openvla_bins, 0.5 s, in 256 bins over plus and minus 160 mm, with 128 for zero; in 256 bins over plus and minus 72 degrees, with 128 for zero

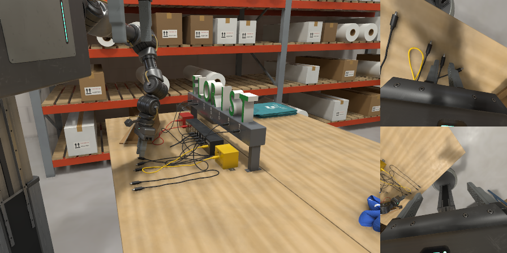R -100 -165 483, 1 95 32, -20 31 -93, 110. L -213 112 1155, -20 96 19, -51 -27 82, 23. Base. Camera 530, -1 -95 -32

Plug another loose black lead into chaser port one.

128 128 128 128 128 128 255 130 154 138 127 130 129 53 128 128 128
